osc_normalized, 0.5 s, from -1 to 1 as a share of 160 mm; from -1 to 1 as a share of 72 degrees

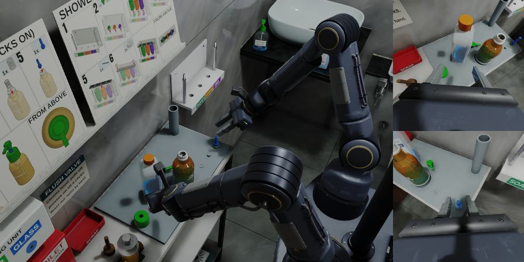R 510 -212 101, 60 39 -70, 55 -83 1, 34. L 520 161 149, 57 -42 -71, -59 -81 1, 70. Base. Camera 100 729 1098, 34 -63 -70, -88 -48 1

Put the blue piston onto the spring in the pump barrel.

[0.037, 0.032, -0.212, 0.005, 0.009, 0.000, 0.37, 0.000, 0.000, 0.000, 0.000, 0.000, 0.000, -0.28, 0.000, 0.000, 0.000]
